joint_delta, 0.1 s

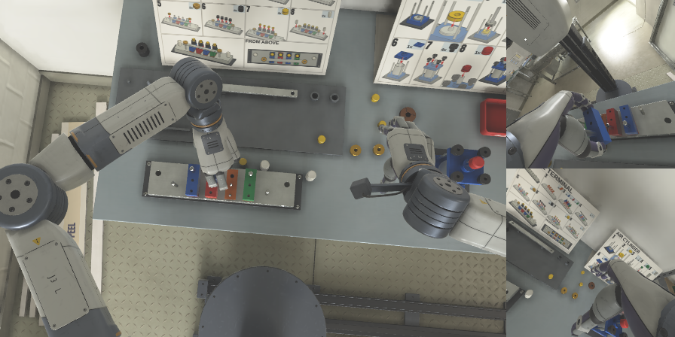R joints 93 52 -88 127 58 -83 77, 498 -162 264, 0 0 -100, 100 1 0, 96, tips 15 -12 123, 21 106 124, 4 106 125, -13 107 122, -28 104 102. L joints 87 38 -97 86 122 -95 -112, 474 172 172, 1 0 -100, 93 36 1, 66, tips 15 -6 125, 23 -88 125, 6 -88 125, -10 -42 56, -22 -42 51. Torso joints 734. Camera 325 86 1078, 16 0 -99, 9 -100 1

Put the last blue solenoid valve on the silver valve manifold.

R498500499501497501502500t500500500i500500500m500500500r500500500l500500500 L485443486521464469420485t501477498i499512500m500512498r499500501l500500500 T502
